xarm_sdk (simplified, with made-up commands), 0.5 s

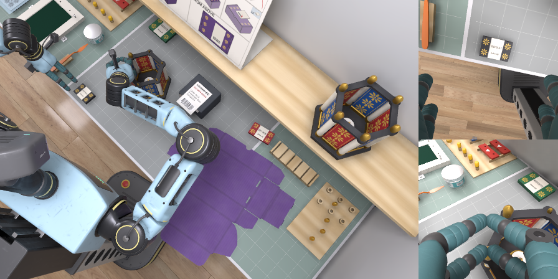R 477 158 179, 54 55 -64, 71 -70 0, 0, tips 19 -8 131, 19 5 131, -19 6 129, -19 -8 129. L 325 323 189, 0 0 -100, 0 -100 0, 112, tips 19 66 131, 19 -66 131, -19 -66 131, -19 66 131. Base. Camera 173 -391 1154, 24 15 -96, 54 -84 0
right.set_servo_cartesian([477.4, 158.5, 179.3, 179.9, -50.3, 45.3])
right.set_gripper_position(0)
right.move_thumb(18.7, -7.7, 130.7)
right.move_index(18.6, 5.2, 131.1)
right.move_middle(-18.6, 6.2, 128.8)
right.move_ring(-18.6, -7.9, 128.6)
left.set_servo_cartesian([324.8, 322.9, 189.4, 179.9, 0.0, 0.0])
left.set_gripper_position(850)
left.move_thumb(18.6, 66.1, 131.1)
left.move_index(18.6, -66.1, 131.0)
left.move_middle(-18.6, -66.1, 131.0)
left.move_ring(-18.6, 66.1, 131.0)
base.move(0.0, 0.0, 0.0)

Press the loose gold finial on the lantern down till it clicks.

right.set_servo_cartesian([477.2, 157.7, 169.9, 180.2, -49.9, 45.0])
right.set_gripper_position(110)
right.move_thumb(18.7, -15.7, 130.7)
right.move_index(18.6, 15.3, 131.1)
right.move_middle(-18.6, 17.1, 130.8)
right.move_ring(-18.6, -16.6, 131.4)
left.set_servo_cartesian([326.3, 323.0, 189.4, 180.0, 0.1, 0.0])
base.move(0.0, 0.2, 0.0)
